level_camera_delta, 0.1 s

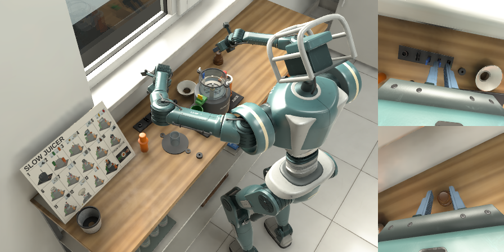R 155 1393 1655, -40 76 51, 78 -1 63, 40. L -153 1384 1290, -19 97 18, 65 -1 76, 16. Base. Camera 2271, 0 78 63, 100 0 0

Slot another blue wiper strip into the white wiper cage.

R500500500 L500511499500500500500
